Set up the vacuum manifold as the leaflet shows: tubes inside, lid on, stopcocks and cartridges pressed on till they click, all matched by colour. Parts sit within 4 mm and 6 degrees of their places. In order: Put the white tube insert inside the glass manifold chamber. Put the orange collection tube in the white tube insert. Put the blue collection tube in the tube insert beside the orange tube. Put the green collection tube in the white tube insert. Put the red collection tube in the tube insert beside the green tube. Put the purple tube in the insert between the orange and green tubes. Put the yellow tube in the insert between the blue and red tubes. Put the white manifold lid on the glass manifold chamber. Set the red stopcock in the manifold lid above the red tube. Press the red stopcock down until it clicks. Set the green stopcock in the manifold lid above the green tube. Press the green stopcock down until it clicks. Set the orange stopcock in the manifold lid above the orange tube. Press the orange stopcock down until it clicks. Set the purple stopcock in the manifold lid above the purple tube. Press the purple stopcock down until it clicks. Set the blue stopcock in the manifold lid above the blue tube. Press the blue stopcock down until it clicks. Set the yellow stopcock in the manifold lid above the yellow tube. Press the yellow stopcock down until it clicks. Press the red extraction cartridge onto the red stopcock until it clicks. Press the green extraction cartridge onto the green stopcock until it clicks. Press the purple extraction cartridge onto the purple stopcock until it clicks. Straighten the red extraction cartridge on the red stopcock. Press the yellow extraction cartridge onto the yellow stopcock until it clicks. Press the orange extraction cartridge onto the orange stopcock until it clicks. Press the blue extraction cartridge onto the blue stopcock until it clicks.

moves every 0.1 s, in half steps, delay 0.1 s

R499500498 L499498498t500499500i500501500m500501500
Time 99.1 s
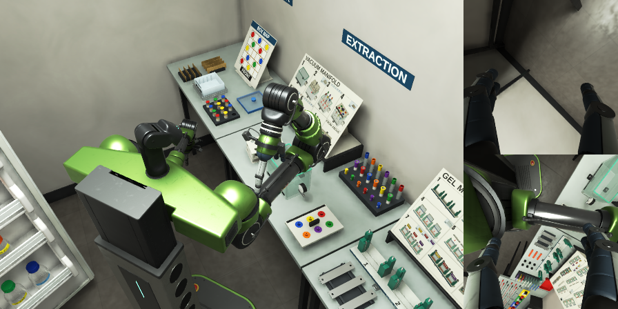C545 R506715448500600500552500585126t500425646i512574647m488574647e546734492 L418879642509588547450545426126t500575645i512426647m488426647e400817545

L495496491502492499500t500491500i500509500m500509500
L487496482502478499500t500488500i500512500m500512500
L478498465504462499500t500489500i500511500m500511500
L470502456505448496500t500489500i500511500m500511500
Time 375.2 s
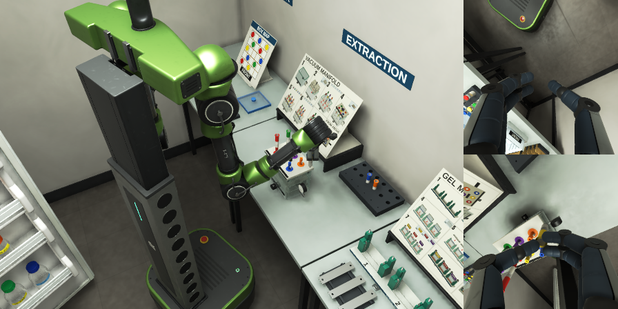C545 R548772523501599512497512401003t500490629i512510630m488510630e475765482 L375798632513599496405514530022t500520646i512481646m488482646e399763547

R400460564501476502500
R410468568501478502500m500496498
R437492554501482502500t500505497
R464516535
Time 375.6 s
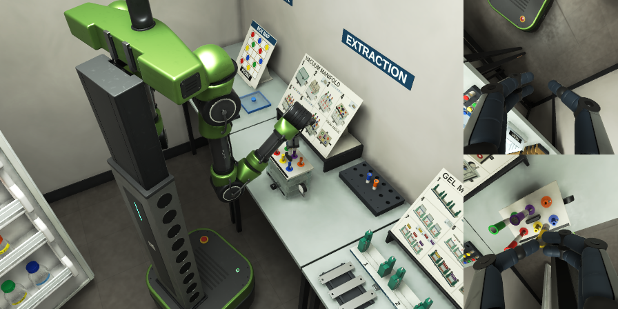C545 R531765534500599511511511401003t500490629i512510630m488510630e471765481 L375798632513599496405514530022t500520646i512481646m488482646e399763547

R487522516i500497498
R496512506503498501500m500497498
Rt500504497
hold
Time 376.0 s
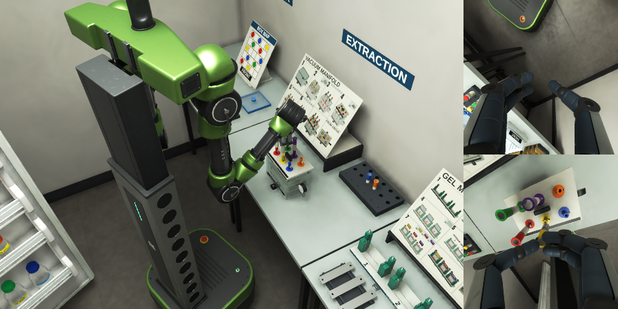C545 R528768537498599512514512402003t500490629i512510630m488510630e469765480 L375798632513599496405514530022t500520646i512481646m488482646e399763547

R499500498
Rt500506496i500496498m500496498
Rt500507496m500495498
Ri500495498
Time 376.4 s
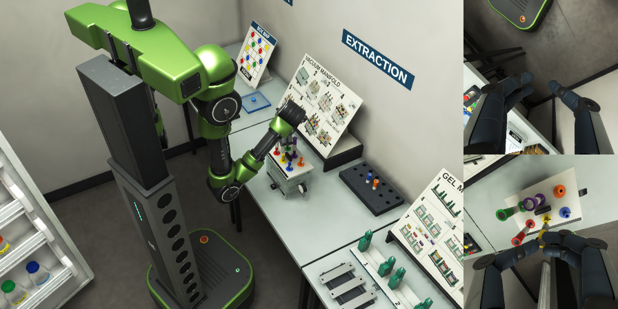C545 R528768537498599512514512402003t500490629i512510630m488510630e469765480 L375798632513599496405514530022t500520646i512481646m488482646e399763547

hold
Rm500495497
hold
hold
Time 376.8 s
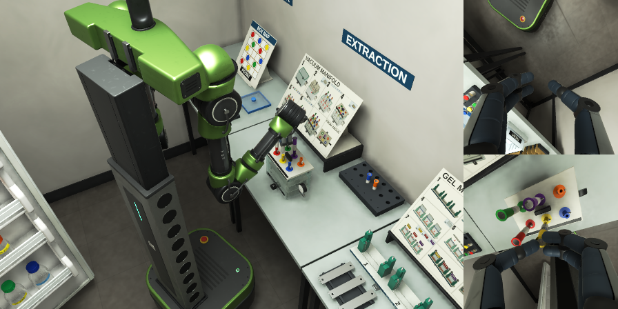C545 R528768537498599512514512402003t500490629i512510631m488510630e469765480 L375798632513599496405514530022t500520646i512481646m488482646e399763547

Rt500506497i500496498
Rm500496498
R499500496t500505497
hold
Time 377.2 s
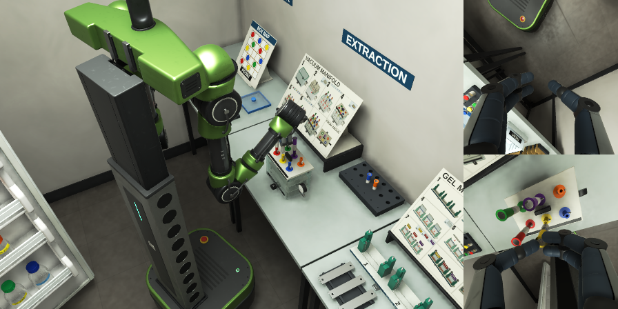C545 R528768537498599512514512402003t500490629i512510631m488510630e469765480 L375798632513599496405514530022t500520646i512481646m488482646e399763547

Ri500497498
Rt500504497m500497498
hold
hold
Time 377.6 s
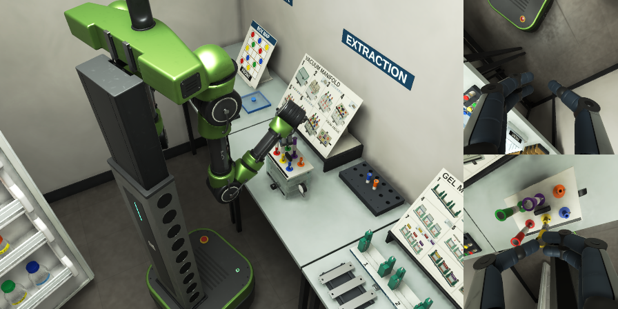C545 R528768537498599512514512402003t500490629i512510630m488510630e469765480 L375798632513599496405514530022t500520646i512481646m488482646e399763547

R499504498504500500500t500505497m500496498
R499510498509500501500t500506496i500496498
R499516498509500501500t500507496m500495498
R499518498506500500500
